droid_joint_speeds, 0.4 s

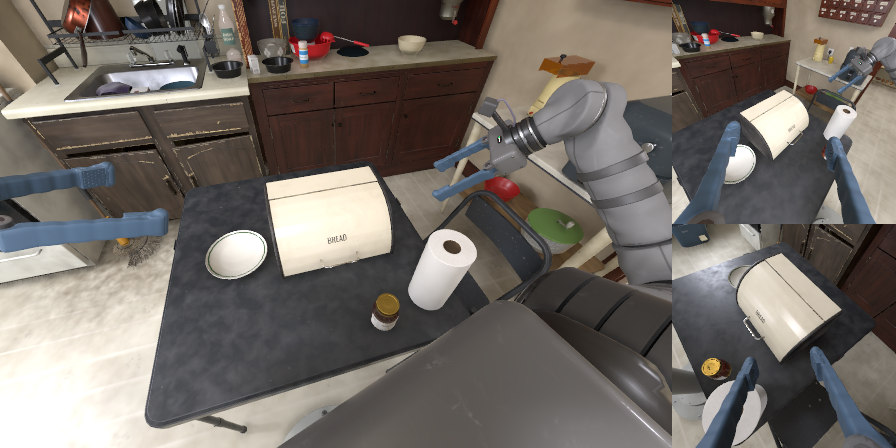R joints -26 59 57 120 -121 110 -76, 389 -489 1054, 53 36 -77, 72 -67 18, 77. L joints 64 58 -37 136 -106 69 -12, 432 74 1208, 37 -81 -45, -92 -39 -5, 124. Camera 89 -38 1426, 59 -33 -74, -49 -87 0

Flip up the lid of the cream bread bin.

[0.19, 0.27, -0.92, 0.33, -0.39, -0.44, 0.41, 0.54, -0.02, 0.03, 0.02, 0.00, 0.04, -0.01, -0.04, 0.00]
